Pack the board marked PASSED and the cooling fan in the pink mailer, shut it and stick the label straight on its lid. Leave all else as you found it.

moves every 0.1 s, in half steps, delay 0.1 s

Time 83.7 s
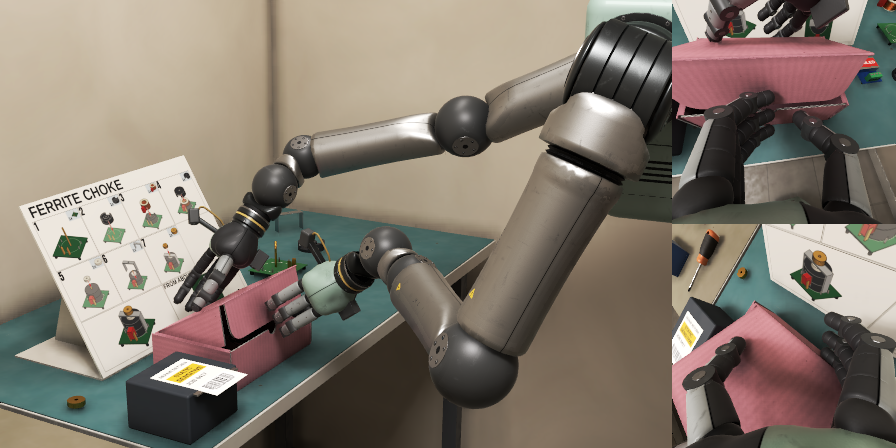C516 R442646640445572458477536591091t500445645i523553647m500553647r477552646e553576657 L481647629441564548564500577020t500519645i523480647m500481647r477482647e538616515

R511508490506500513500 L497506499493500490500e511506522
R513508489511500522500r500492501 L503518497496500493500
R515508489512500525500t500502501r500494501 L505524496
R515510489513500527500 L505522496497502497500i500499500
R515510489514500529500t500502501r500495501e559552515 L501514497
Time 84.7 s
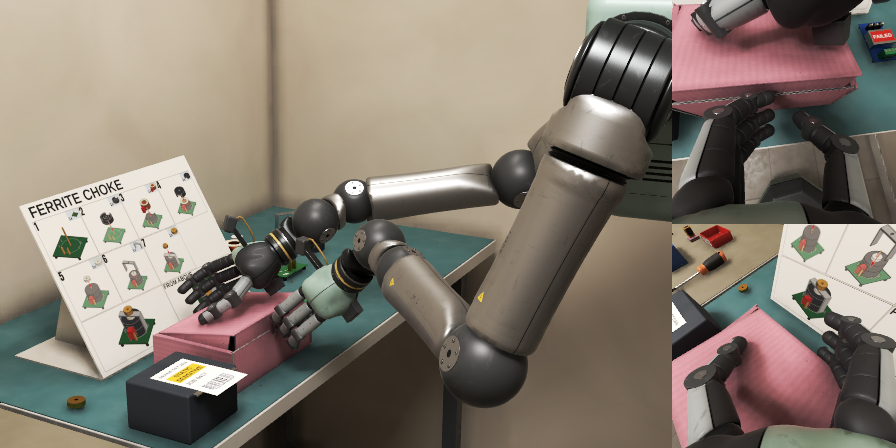C516 R445647637418550471468503595089t500447645i523553647m500553647r477549647e579602664 L485652626446572544564500577020t500519645i523480647m500481647r477482647e542618514

R509512495513500521500t500499500r500501500 L537460478
R506508498507500510500r500501500 L529464484
R504508499r500502500 L515480493
Rt500498500r500502500
Rt500497500r500502500
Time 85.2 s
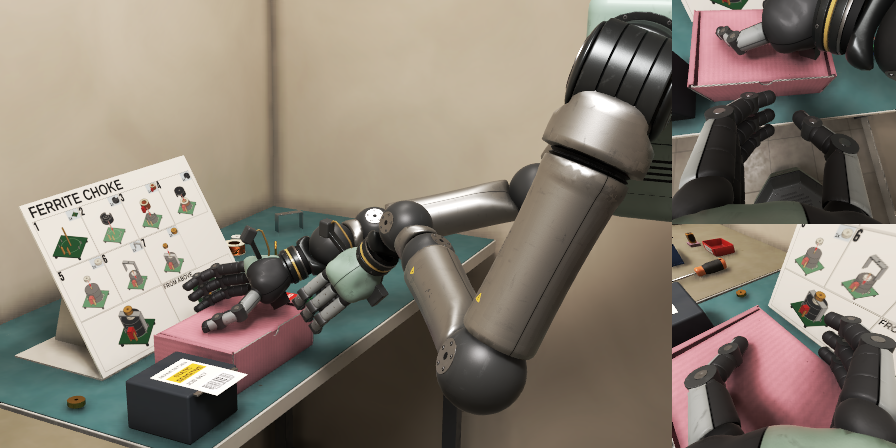C516 R446647637411538476469489595088t500447645i523553647m500553647r477551647e585606662 L493643622446572544564500577020t500519645i523482647m500481647r477482647e540616509

Rr500502500
R504506499 L501498496t500499500i500501500m500502500r500501500
R501486504t500497500 L498500488496502506500e479490488
R500462513t500500499i500499500m500499500r500499500 L495500478489508512500i500501500e461478477
R499438523501506496500t500505500i500495500m500495500r500495500 L490500468485512518500e450468470
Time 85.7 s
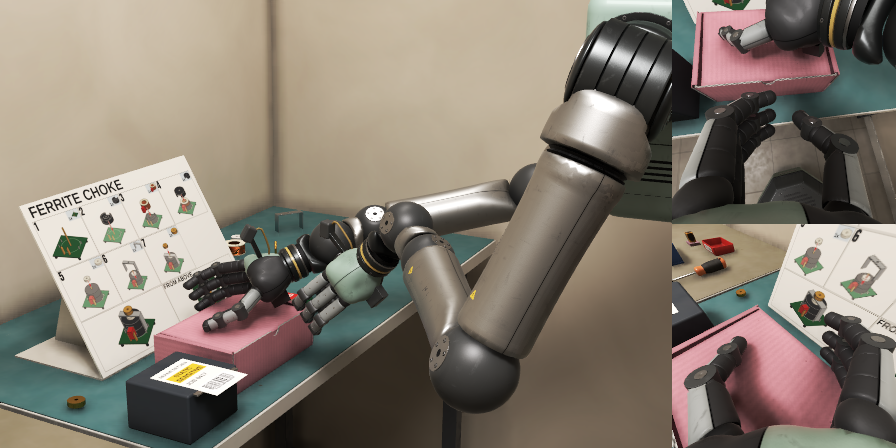C516 R446646638411539476469489594090t500445645i523553647m500553647r477553647e585606663 L493644620445572543565504576018t500519645i523482647m500483647r477483647e538616508

R507434527501510489500t500510500i500492500m500492500r500492500 L490502461482514523500e442458464
R517450528500516481500t500511500i500489500m500490500r500490500 L488502456479516526500
R524470530498520473500t500509500i500489500m500489500r500489500 L487502454479516526500
R526482529497522470500t500506500i500488500m500488500r500488500 L487504454479516526500
R526484529497524470500t500505500i500488500m500488500r500488500e482484508 L488506456477516526500
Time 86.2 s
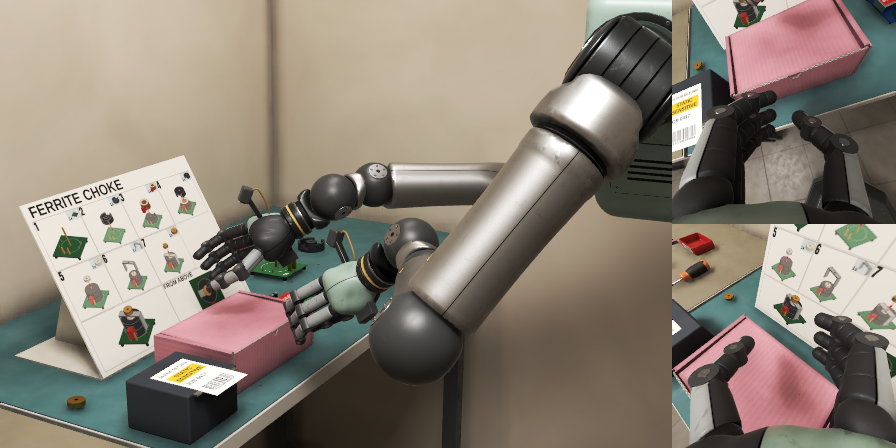C516 R449634646416553487481494598067t500456645i523541647m500541647r477541647e586603668 L489644609436566539571532563017t500519645i523483647m500483647r477483647e521603499

R528484527498524469500t500505500i500488500m500488500r500488500 L487506454477516526500
R526482529498524469500t500508500i500488500m500488500r500488500 L489504453478516524500
R528484527497522470500t500510500i500488500m500488500r500488500 L489504453478516524500e460448507
R526482527497522472500t500512500i500493500m500489500r500494500e458490467 L489506453477516526500e463452516
R524484528497522472500t500512500i500495500m500494500r500494500e452496448 L488506456477516526500e474464517
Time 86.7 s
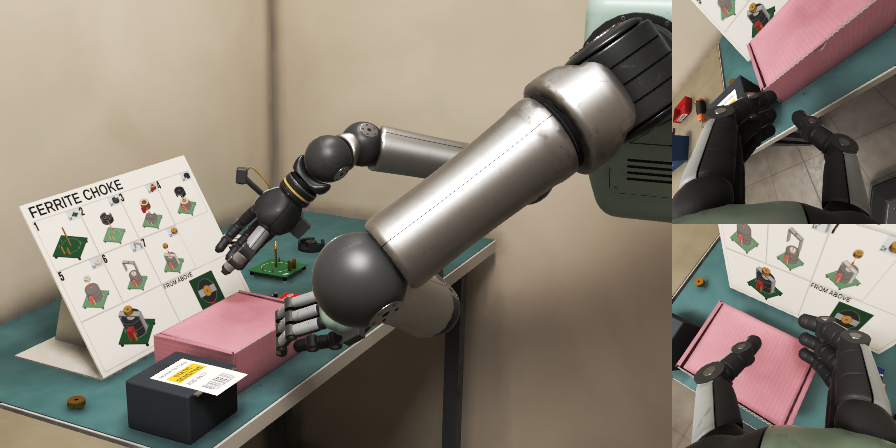C516 R457631654433574501502500600041t500465645i523523647m500524647r477523647e581600668 L484646596427557537568560543017t500519645i523483647m500483647r477483647e506586498

R523486526497522472500t500512500i500496500m500496500r500496500e448496441 L489506453476516524500e490486503
R521490519498518475500t500502499m500498499r500497499e454492450 L487504452479514526500e509508482
R516492510499512484500t500505498i500495499m500496499r500495499e467492462 L487504452479514526500e523520465
R509494503499506492500t500503500i500499500m500499500r500499500e481494479 L489504451477516526500e529522453
Rt500504500 L489504453477516526500e530518448
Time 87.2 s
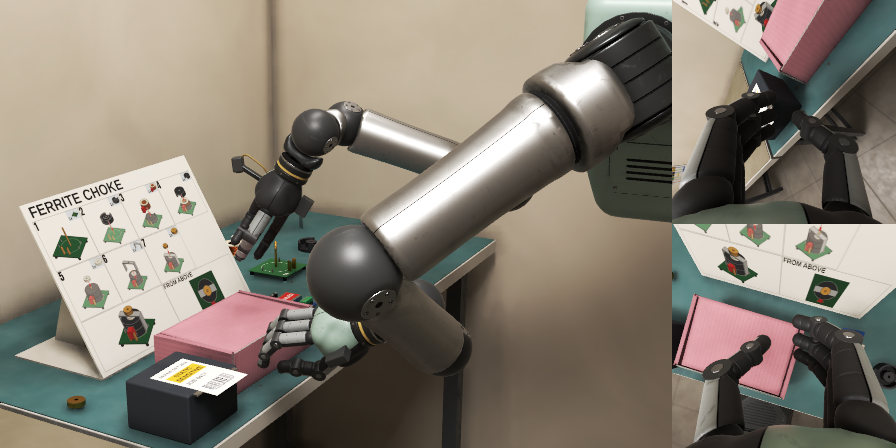C516 R462628660450586509518500598023t500477644i523517646m500517646r477517646e570599655 L479647582420545539554582516017t500518645i523483647m500483647r477483647e507585494

Rt500503501 L487504454479516526500e533514445
Rt500502500i500499500m500499500r500499500 L485504454479516526500e533508445
Rt500505498i500497499m500497499r500497499 L485506454479516526500e528504449
Rt500501500i500501500m500501500r500501500 L488504457481516525500e524500457
Ri500501500r500501500 L492502467485512519500e519498467
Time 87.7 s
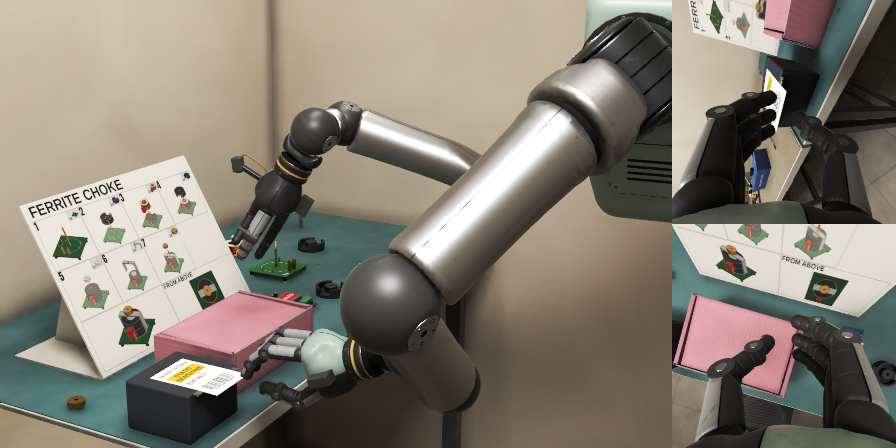C516 R462628660450586509518500598017t500481644i523516646m500516646r477516646e570599654 L474649570416534543534594492017t500518645i523483647m500483647r477483647e514587479

L495500477490508514500e512496479
Rm500501500 L499500490494504506500e505498490
L501500497
hold
hold
hold
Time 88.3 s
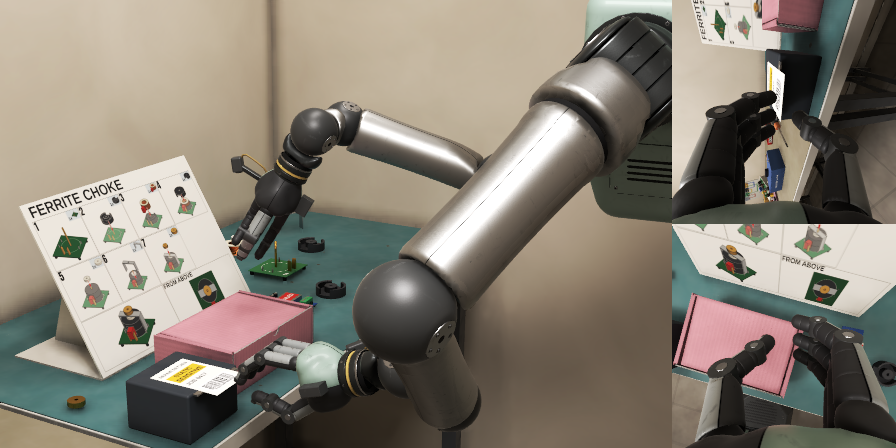C516 R462628660450586509518500598020t500480645i523518646m500518646r477518646e570599655 L473649567416531545528595486017t500518645i523483647m500483647r477483647e516586476

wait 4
L489504510
L474508519501502502500
L467508521
L469504521
L470500518
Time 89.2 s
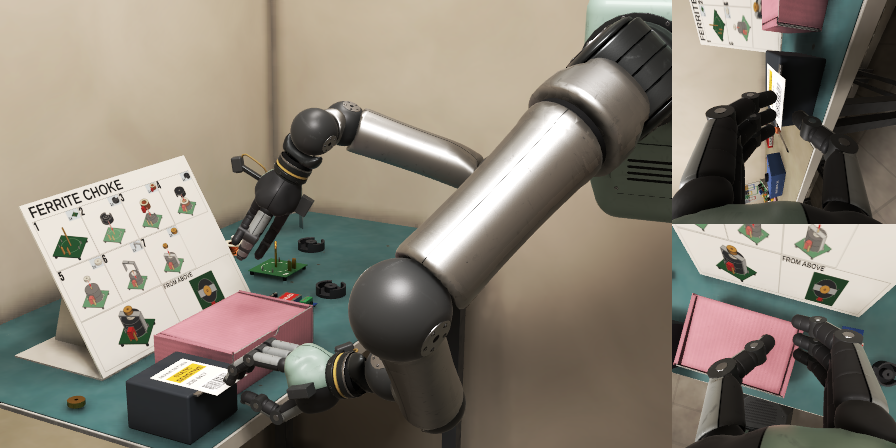C516 R462628660450586509518500598020t500480645i523518646m500518646r477518646e570599655 L468651570416530546527595486017t500518645i523483647m500483647r477483647e515586478

R504496501 L475498514
L488498508
L497498503e492494507
hold
Lt500498500i500502500m500503500r500502500
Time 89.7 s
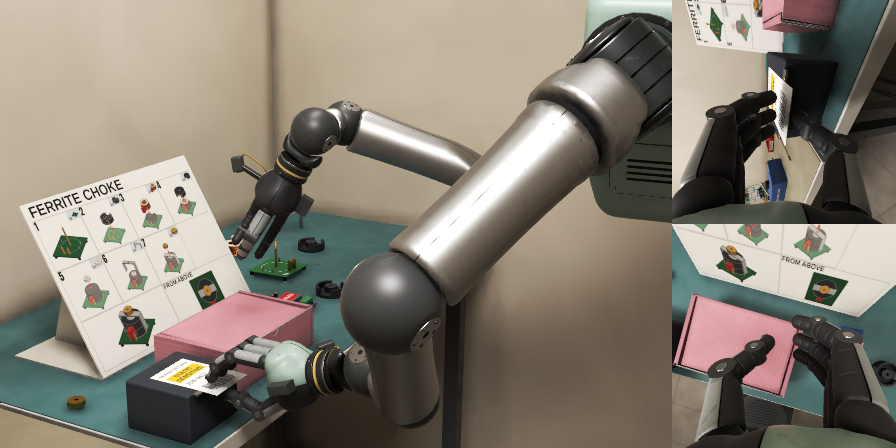C516 R462628660450586509518500598020t500480645i523518646m500518646r477518646e570599654 L463651573416530546527595486017t500518645i523483647m500483647r477483647e513586480

Lt500494500i500505500m500506500r500505500
Li500505500m500506500r500505500
Lt500494500i500506500m500506500r500505500
Lt500494500i500506500m500506500r500505500
Lt500494500i500506500m500506500r500505500
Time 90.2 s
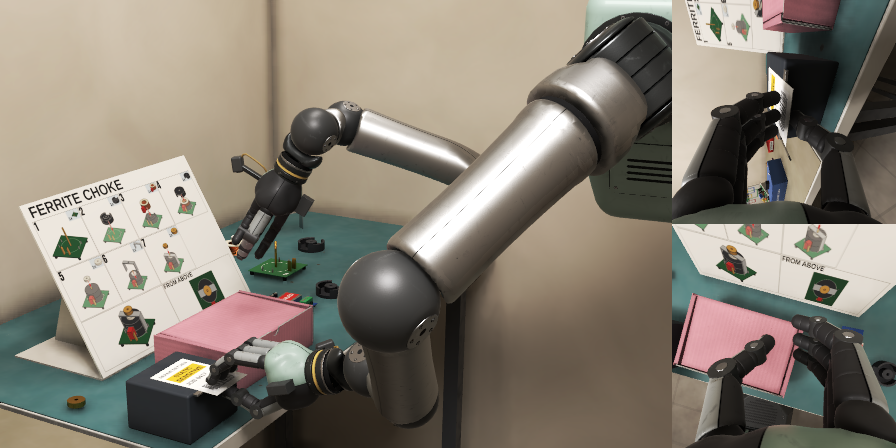C516 R462628660450586509518500598020t500480645i523518646m500518646r477518646e570599654 L463651573416531546527595486006t500513645i523488647m500489647r477488647e513585481

Lt500494500i500506500m500505500r500505500
Lt500497500i500502500m500502499r500503500
Lt500496498i500502499m500504498r500502499
Lt500492496i500504498m500506497r500503498
Lt500489494i500505497m500508496r500505497
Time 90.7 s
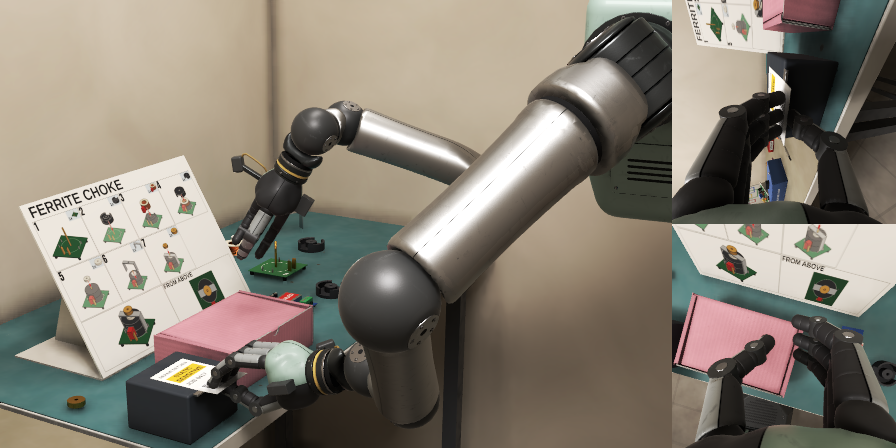C516 R462628660450586509518500598020t500480645i523518646m500518646r477518646e570599654 L463651573416530546527595486000t500509646i523492647m500492648r477492647e513585481

hold
Lt500489495i500506498m500508497r500506498
Li500506498
hold
L506496498m500508497r500505498
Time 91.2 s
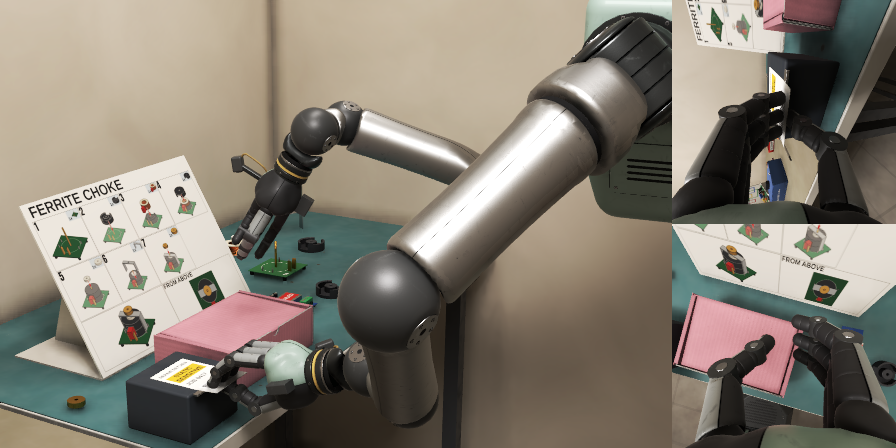C516 R462628660450586509518500598020t500480645i523518646m500518646r477518646e570599654 L463651573416530546527595486000t500508645i523493647m500493647r477493646e513585481

L515486493
L527474487
L536464482
L534454483t500492496m500510496r500502499
L533442485
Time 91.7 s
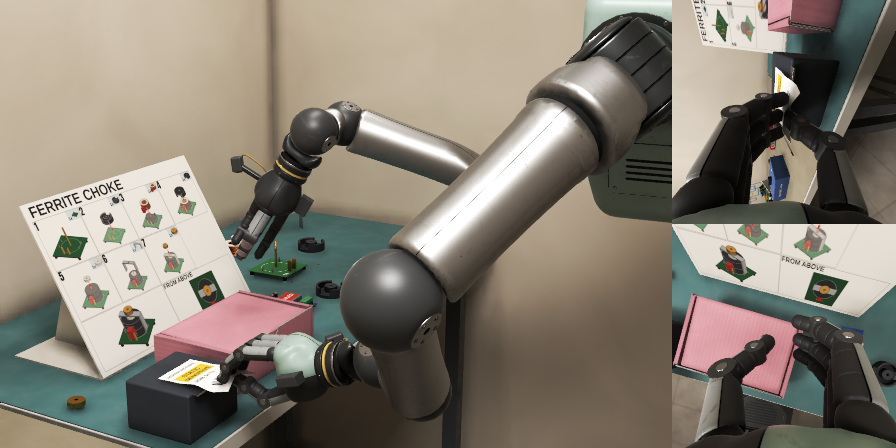C516 R462628660450586509518500598020t500480645i523518646m500518646r477518646e570599654 L467646571416531546527595485000t500505644i523497645m500492648r477497645e514584477

L530432490e500478479
L525432511e496490495
L517440539e500512513
L504464572501500502500t500494497m500511495r500501500
L493488595501502504500
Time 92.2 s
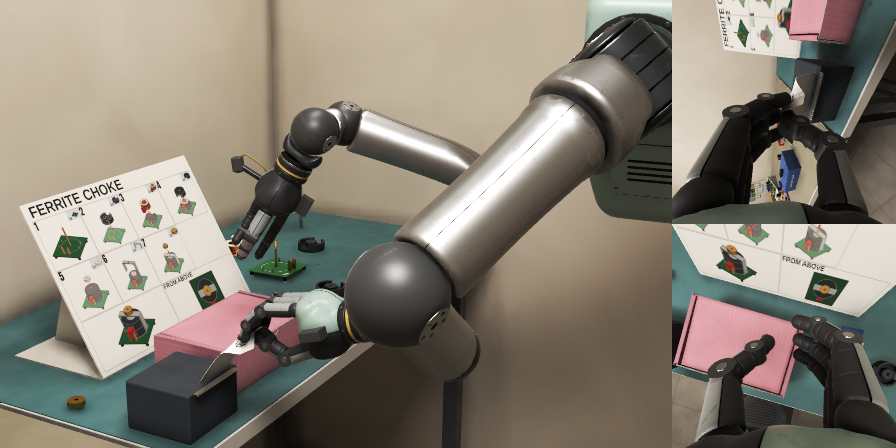C516 R462628660450586509518500598020t500480645i523518646m500518646r477518646e569599654 L473630572416531546527595486000t500505644i523498645m500492648r477497645e514581474

L487498605501502504500
L487500603
L487500605501502502500e483524592
L489498602501502504500e485516591
L488498600e490514587
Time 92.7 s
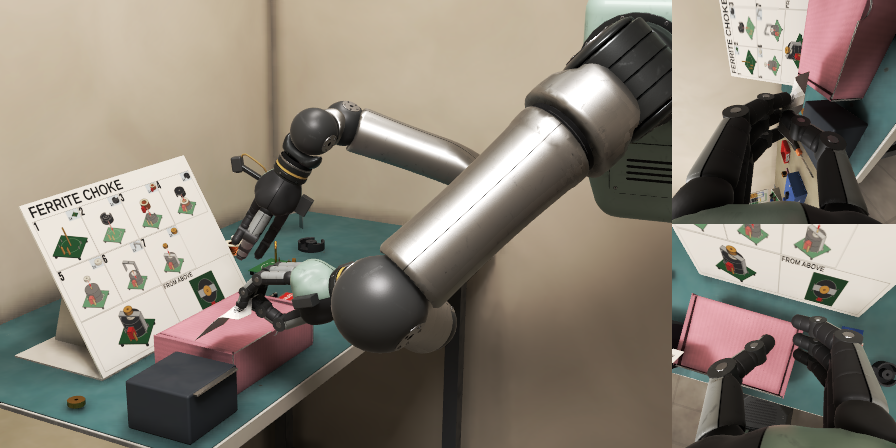C516 R462628660450586509518500598020t500480645i523518646m500518646r477518646e570599654 L469629602416528547524596486000t500505644i523498645m500492648r477498645e510592500

L489500602e496514585
L488500599501502502500e500512580
L490498592e505508574
L493498569503502501500e506506557
L496498547
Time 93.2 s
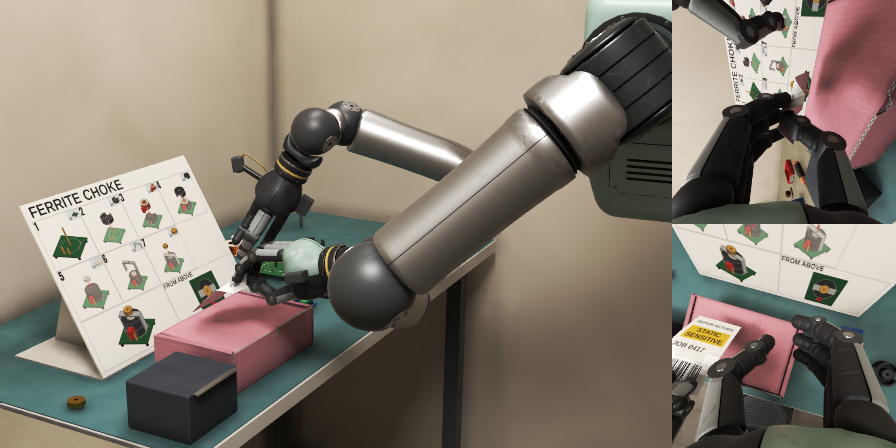C516 R462628660450586509518500598020t500480645i523518646m500518646r477518646e570599654 L466630626416526548522597486000t500505644i523498645m500492648r477498645e510595519

L499498521m500512495
hold
L501498497
hold
R501500496499500498500 L502502499
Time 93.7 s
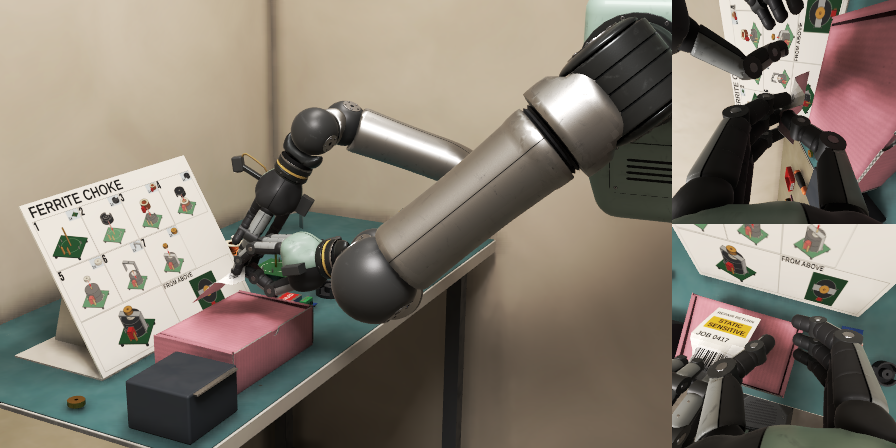C516 R462628660450586509518500598020t500480645i523518646m500518646r477518646e570599654 L465630633416525548522597487000t500505644i523498645m500492648r477498645e511595524

R488504481501500496500e485492486 L504514499
R473512460500498494500e472484479 L506524498
R455520439499498490500 L507530496
R445526427498500486500 L506532494
R444526423498500486500 L509530495
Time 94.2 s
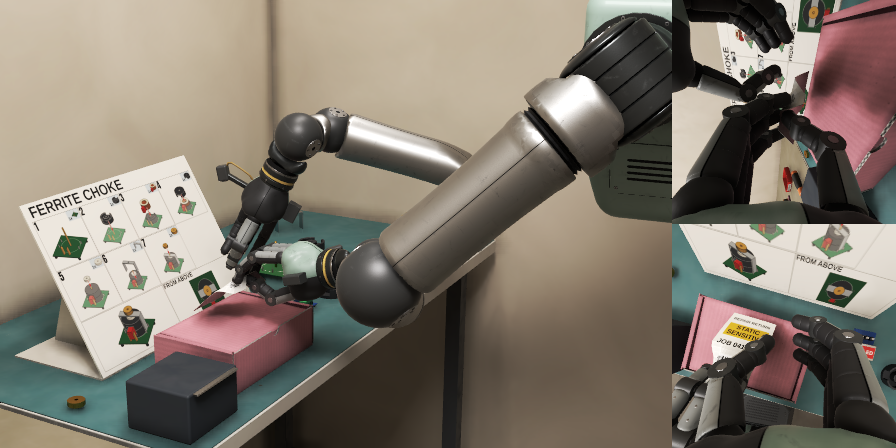C516 R456631652455589508517500599020t500480645i523518646m500518646r477518646e564596650 L466634633416525549522597487000t500505644i523498645m500492648r477498645e513597524

R454526435499500490500 L509526495
R471528457500500494500 L511524494
R486530477499500496500 L511520494
R495530491 L508510498t500495498m500513494e502500506
R501532497 Lt500496499m500510496
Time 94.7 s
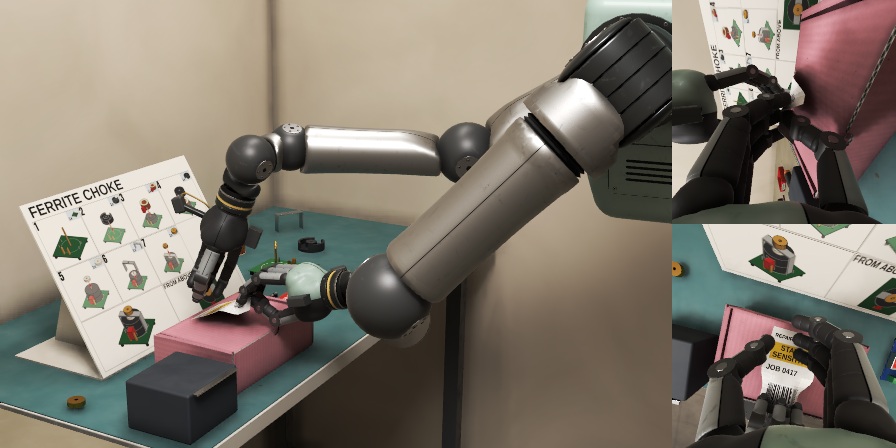C516 R445640638464593507517499599020t500480645i523518646m500518646r477518646e552584643 L467642631416525549522597487000t500505644i523498645m500492648r477498645e516600525

R504532501 L501498502t500499500m500503499
R504530501 L499498503t500500499i500499500m500499500
R504518499 Lt500500499r500499500
Rr500502502 Lt500501499i500498500m500499499r500498500
Li500498500m500499500
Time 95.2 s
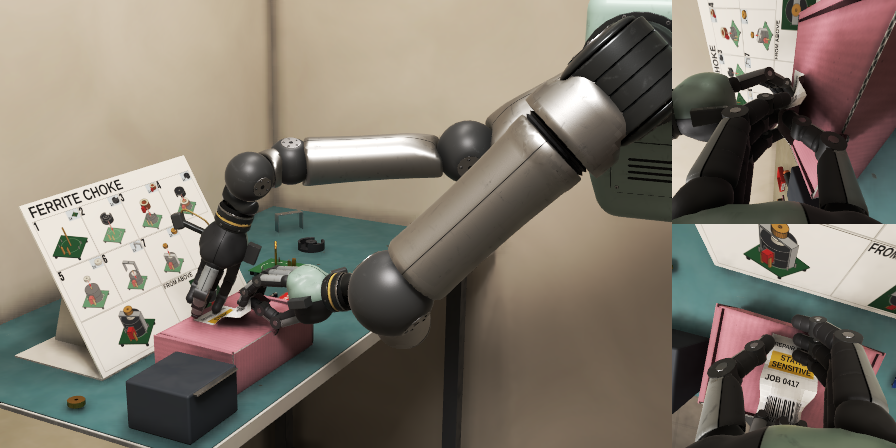C516 R445646638463593507517499599020t500480645i523518646m500518646r477517645e552584642 L467642631416525549522597487000t500507644i523498645m500491648r477498645e516600525

Rr500503503 Lt500503500i500496500m500497500r500496500
Lt500508500i500492501m500493500r500492501
Lt500512500i500489501m500493499r500490501
Lt500513501i500491502r500491502
Rr500504504 Lt500511501i500494501
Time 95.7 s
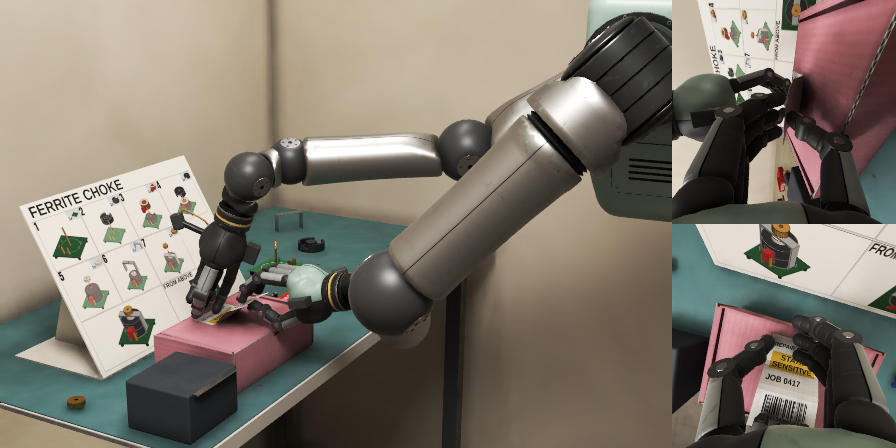C516 R445646638464593507517499599020t500480645i523518646m500518646r477517645e552584642 L467642632416525549522597487009t500513644i523490645m500486647r477490645e516600525

R503510497 L500500500m500499500r500497501
R503508497 L505502496
L516502491r500499500
Rr500504503 L530500482t500500501
Rr500505503 L541498476t500498500
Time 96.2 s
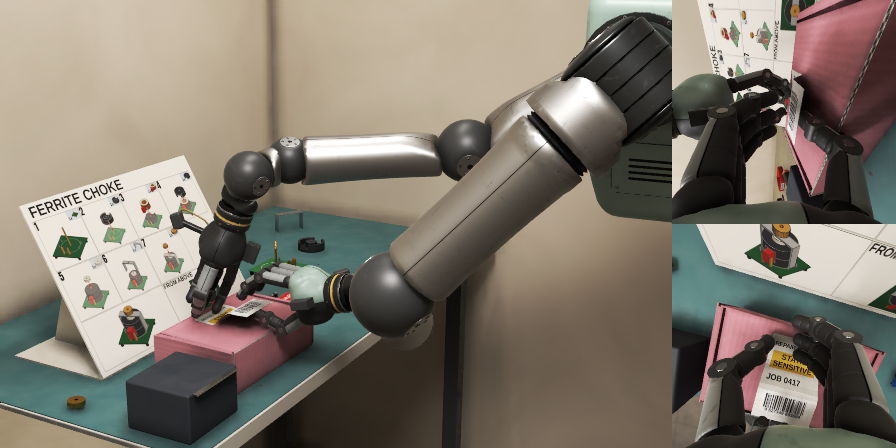C516 R445646638464593507517499599020t500480645i523518646m500518646r477517646e552584642 L469643631416525549522597487022t500523645i523485646m500484647r477485647e516600525

L545502471t500495500e507508489
L540510466t500495500e507508489
Rr500506503 L524520465501500504500t500496500e510510486
L502534466502500506500e512510484
L485542467502498506500e510510484
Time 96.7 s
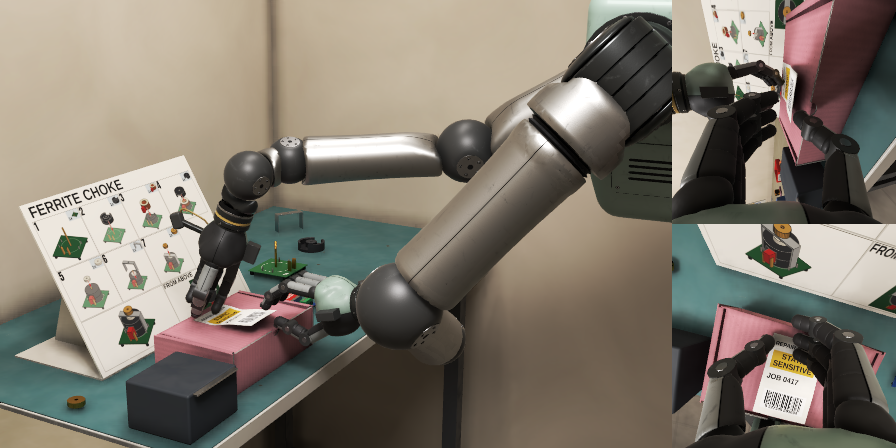C516 R444645637464593507517499599020t500480645i523518646m500518646r477517647e552584642 L478645623416525549521597488018t500519645i523485646m500484647r477484647e518602521

R504510501 L480538471504500505500t500499500e506508487
R506508498r500506502 L487528479503500503500
R513510496 L494514489
R524510490r500506502 L499502498
R536510486e523530507
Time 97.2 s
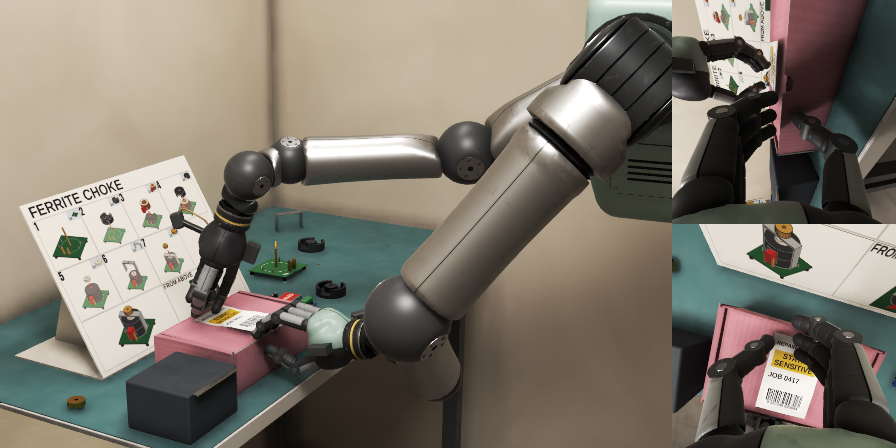C516 R445645637464593507516499599020t500480645i523518646m500518646r477519647e554586642 L475653616415521549518598490016t500518645i523485646m500484647r477484647e520604517

R541510483e525532505
R542512480r500503501e526534502
R542512480r500501501e527534498
R544514480r500496499e529536493
R541514478497500499500r500495499e531538486
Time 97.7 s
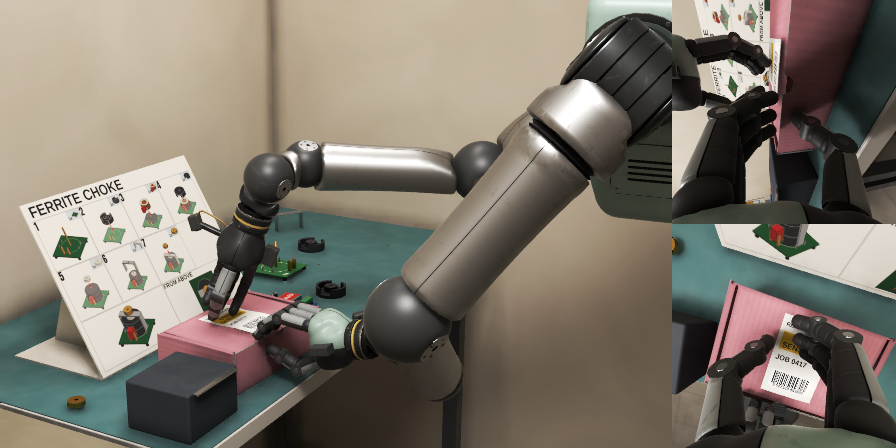C516 R453645633463593507516499599020t500480645i523518646m500518646r477525648e559593643 L475653616415521549518598489016t500517645i523485646m500484647r477484647e520604517

R539516479r500494499e532538483
R536512480r500494499
R532510483r500495500
R529508486r500496500
R522508491
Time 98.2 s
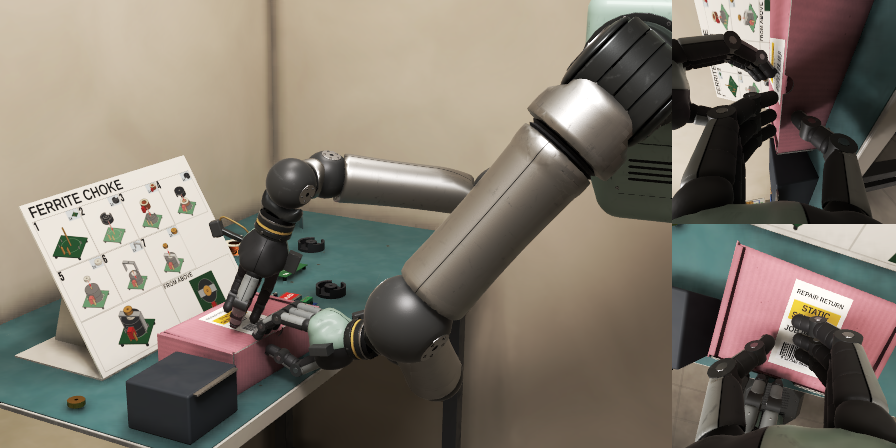C516 R462646627463593507516499599020t500480645i523518646m500518646r477518646e568603639 L475653616415521549518598489016t500518645i523485646m500484647r477484647e520604517

R513504496
R504492501
R486484509
R456480527r500501500
R434484538r500502500
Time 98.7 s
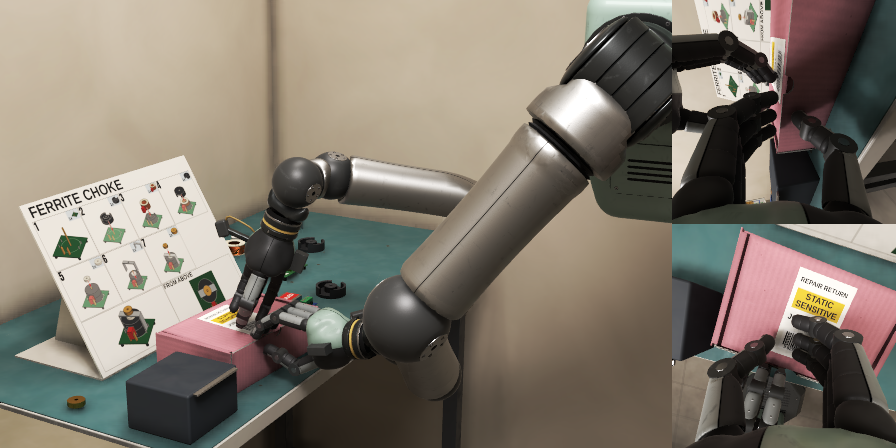C516 R463645627464593506516500599020t500480645i523518646m500518646r477516647e567603638 L475653616415521549518598490016t500518645i523485646m500484647r477484647e520604517

R426492543
R434502538 Lt500500499
R463512522
R490516509
R503512501
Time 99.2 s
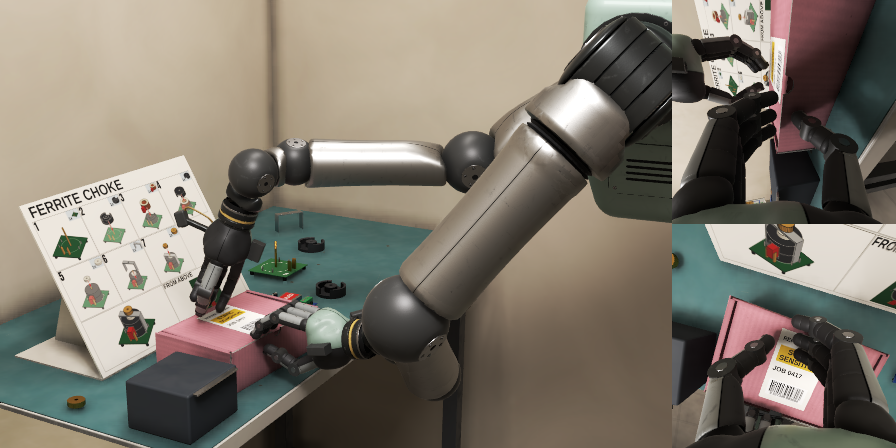C516 R446645636464593506516500599020t500480645i523518646m500518646r477518647e554587642 L474653616415521549518598490016t500518645i523485646m500484647r477484647e520604517

R504512501
Lt500500501
hold
Rr500503502
hold
R506502498t500497500i500504500m500503500r500508503 L504496492
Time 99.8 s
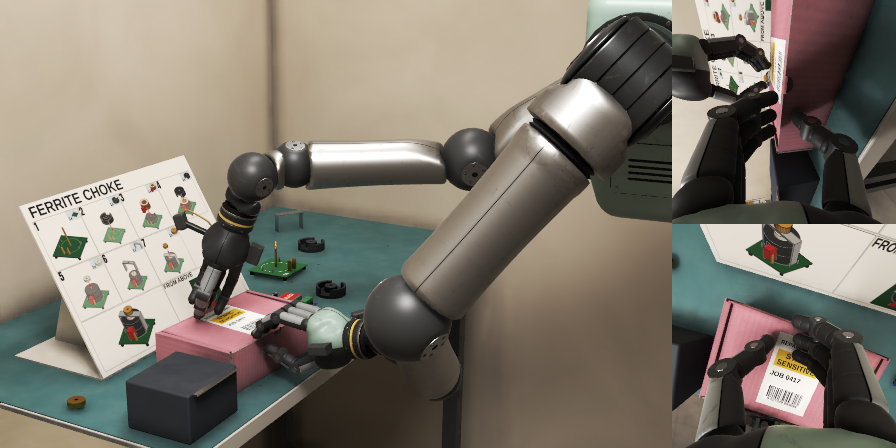C516 R446646637464593507516499599020t500480645i523518646m500518646r477516645e554587642 L475653616415521549518598490016t500518645i523485646m500484647r477484647e520604517

R511482503t500493500i500507500m500507500r500513503e502500508 L509492476
R520460508t500490500i500510500m500510500r500518502 L514486458t500502500i500497500m500498500r500497500
R530442516499500503500t500489500i500511500m500511500r500514500 L515478443501498497500t500506500i500493500m500494500r500494500e506500439
R548444518500502506500t500488500i500512500m500512500r500509499 L504466436504496494500t500509500i500490500m500491500r500491500e514500420
R571458525502502512500t500489500i500511500m500511500r500507499 L483450434510494486500t500511500i500489500m500489500r500489500e500482416
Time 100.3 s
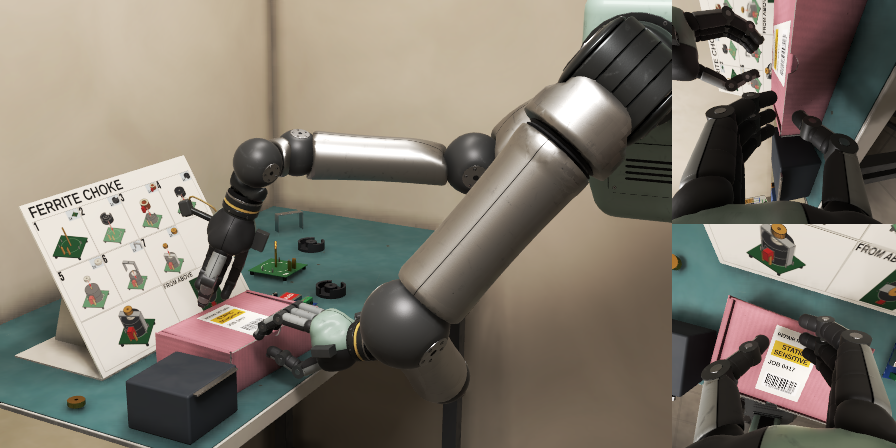C516 R449639639463593506516500599038t500472645i523527647m500527647r477532648e556590643 L476651608415522549519598490020t500520645i523482646m500482647r477482647e520604509

R588472533503504516500r500504499 L465438438515492482500t500512500i500488500m500489500r500488500e481460420
R596484538504504518500t500495500 L458434442517490480500t500512500i500488500m500488500r500488500e472448425
R598486538504504518500e599576487 L457436445514490479500t500511500i500490500m500490500r500489500
R600486535504504518500e600566485 L459438446514490479500r500493500
R600486535504506520500e600552491 L465446450513492483500
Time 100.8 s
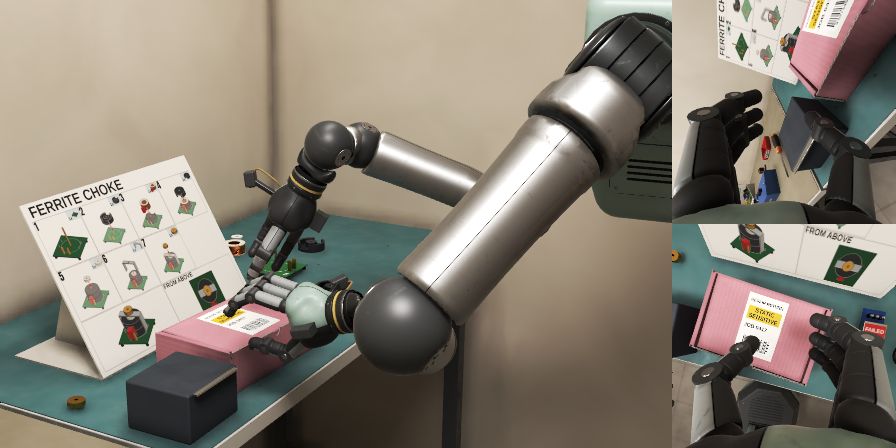C516 R471631648450586510520500598059t500461645i523537647m500537647r477538646e578610641 L468635591416530545536593504051t500535645i523466646m500466647r477466647e516594488

R598486536504506520500e600544497 L475458462510494486500
R598486536504504518500e599536500 L484472478506496492500
R593486535504504518500e599526506 L493484492503498497500
R581490531503504516500e596518505
R562492524504502511500e576512501
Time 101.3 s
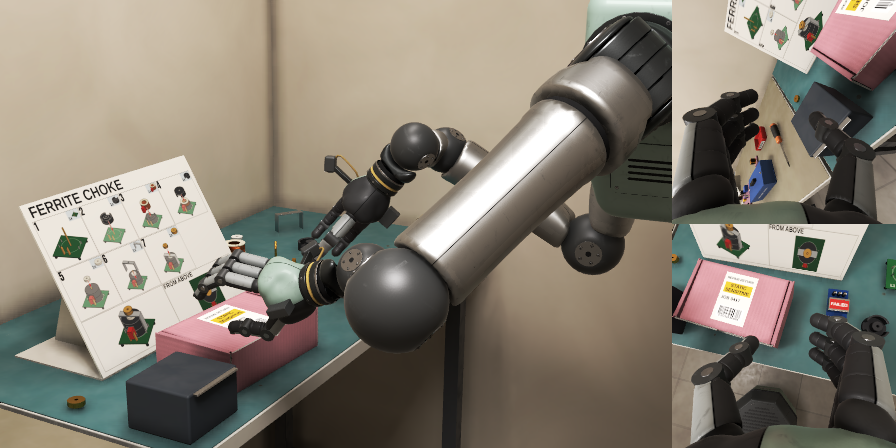C516 R497627657436575516524500597059t500461645i523538647m500538647r477538646e606622640 L461626583417536543545588513058t500539645i523463646m500463647r477462647e514583476

R543492516502502508500e550504505
Re523500507 L502500499
hold
hold
hold
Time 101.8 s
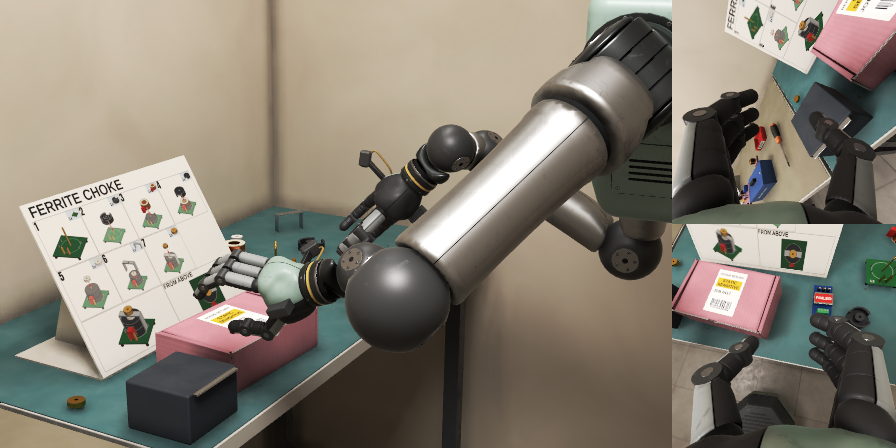C516 R506626661432571518526500597059t500461645i523538647m500538647r477538646e619624640 L461626583417536543545588513058t500539645i523463646m500463647r477462647e514583476

R504498501
hold
L504498501
hold
hold
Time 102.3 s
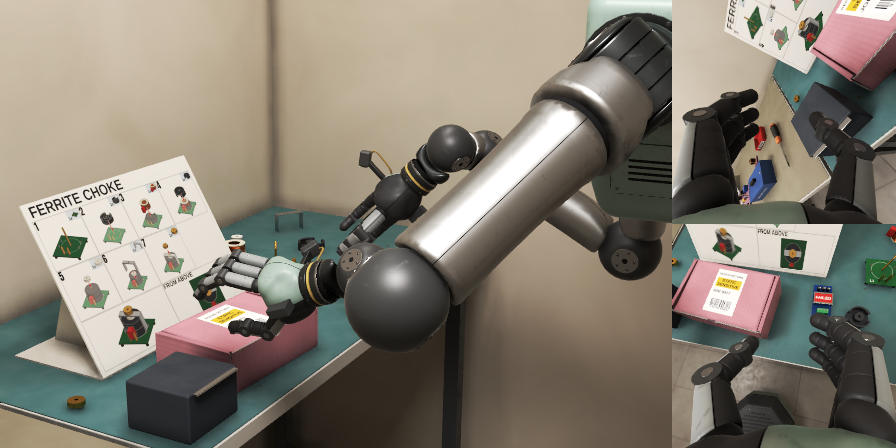C516 R506626661432571519526499597059t500461645i523538647m500538647r477538646e618624639 L461626583417536543545588513058t500539645i523463646m500463647r477462647e514583476

hold
hold
hold
hold
hold
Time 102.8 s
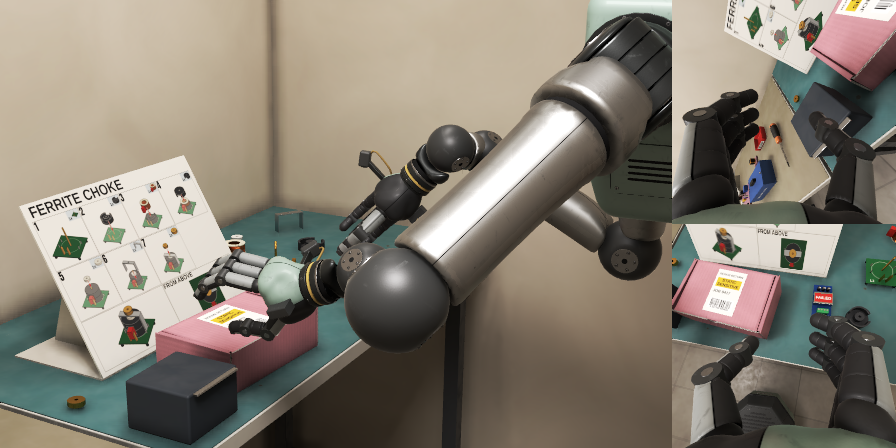C516 R506626661432571519526499597059t500461645i523538647m500538647r477538646e618624639 L461626583417536543545588513058t500539645i523463646m500463647r477462647e514583476

done
